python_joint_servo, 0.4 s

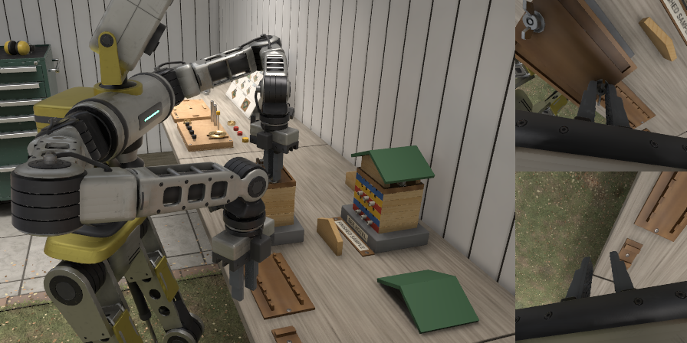R joints 111 63 -116 116 -84 80 75, 390 -270 132, 0 0 -100, 41 91 0, 26. L joints 109 37 -101 118 -77 84 -40, 365 109 181, 0 0 -100, 88 -47 0, 14. Torso joints 437. Base. Camera 559 -944 666, -20 89 -41, 97 22 1
right.servo_j([1.944, 1.091, -2.018, 2.030, -1.470, 1.395, 1.314])
right.gripper.move(0.026)
left.servo_j([1.895, 0.648, -1.761, 2.052, -1.340, 1.460, -0.690])
left.gripper.move(0.014)
torso.move(0.437)
base.move(0.000, 0.000, 0.000)

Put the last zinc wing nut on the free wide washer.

right.servo_j([1.944, 1.090, -2.018, 2.029, -1.469, 1.396, 1.314])
left.servo_j([1.874, 0.651, -1.740, 2.053, -1.352, 1.474, -0.921])
left.gripper.move(0.009)
